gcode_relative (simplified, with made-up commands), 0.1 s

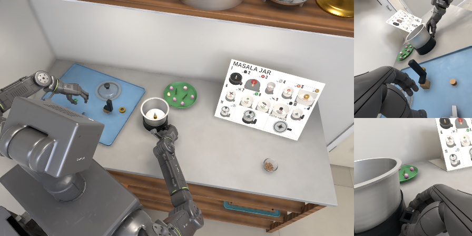R 525 131 24, 18 68 -71, 97 -25 0, 16, tips 12 23 105, 20 52 105, 5 52 105, -8 36 47, -18 35 43. L 348 496 111, 10 -6 -99, -80 58 -12, 33, tips 13 -17 104, 20 -62 106, 5 -62 105, -8 -34 56, -18 -33 50. Base. Camera 43 -269 1082, 45 31 -83, 62 -78 5

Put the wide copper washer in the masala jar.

T1 G91 G1 X0.0 Y0.0 Z0.0 A0.0 B0.0 C0.0 S1.2
T2 G91 G1 X-11.3 Y18.9 Z-7.0 A0.8 B1.1 C-0.2 S33.1
